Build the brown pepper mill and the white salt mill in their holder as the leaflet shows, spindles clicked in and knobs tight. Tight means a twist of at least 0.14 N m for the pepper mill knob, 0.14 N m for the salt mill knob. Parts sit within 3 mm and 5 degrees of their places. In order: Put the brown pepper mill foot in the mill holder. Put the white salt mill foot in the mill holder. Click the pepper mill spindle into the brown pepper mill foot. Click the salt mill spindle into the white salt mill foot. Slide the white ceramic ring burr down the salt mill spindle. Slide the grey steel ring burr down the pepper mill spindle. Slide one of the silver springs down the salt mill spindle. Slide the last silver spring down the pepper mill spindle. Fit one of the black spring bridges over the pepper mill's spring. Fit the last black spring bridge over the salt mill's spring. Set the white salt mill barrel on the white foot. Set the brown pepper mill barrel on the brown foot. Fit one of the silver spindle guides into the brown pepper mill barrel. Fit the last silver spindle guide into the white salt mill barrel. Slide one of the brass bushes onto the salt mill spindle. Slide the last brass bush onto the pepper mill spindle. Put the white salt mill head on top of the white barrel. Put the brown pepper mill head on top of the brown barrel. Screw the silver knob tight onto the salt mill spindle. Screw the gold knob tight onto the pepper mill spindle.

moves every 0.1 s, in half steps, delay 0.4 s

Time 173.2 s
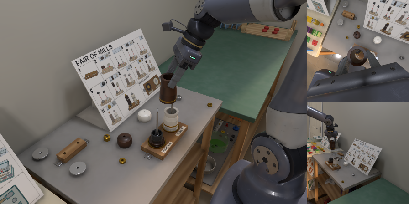C535 R510597417456590495488500599052e574510353

R501582499
R503578500
R503570500
R503548500
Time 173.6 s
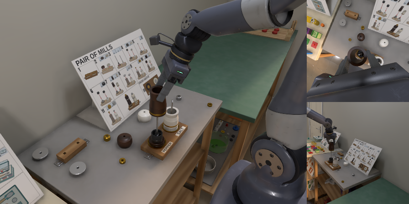C535 R504608411457590495487500599052e570510358

R501532499
R501518499
R500510500
R501504501
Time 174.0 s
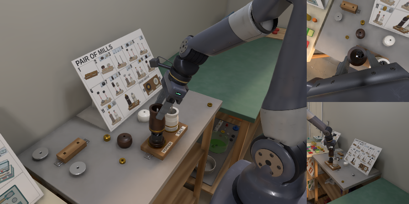C535 R504624411457590495487500599052e564512366

hold
hold
R500498500
R500500500
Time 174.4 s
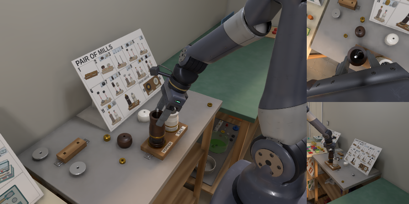C535 R504628411457590495487500599052e562512368

R500508500
R500518500
R501522499
R501520499
R501516501
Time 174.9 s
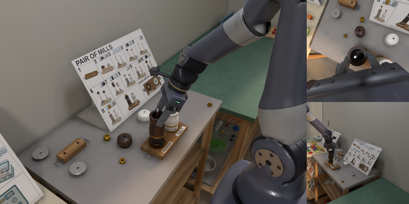C535 R504629411457590495487499599052e562513369

R501512499
R500506500
hold
hold
